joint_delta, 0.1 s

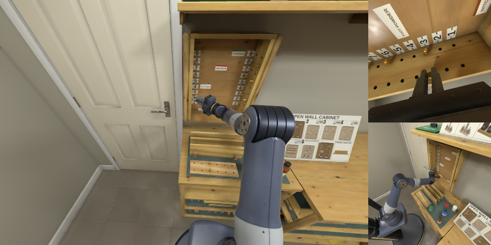R joints -9 46 71 -67 -53 -37, 703 273 1170, 55 84 -1, 1 -1 -100, 10. Torso joints 528. Base. Camera 24 176 1563, 73 20 -65, 26 -97 0

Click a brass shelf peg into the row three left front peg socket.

R495512477497509510490
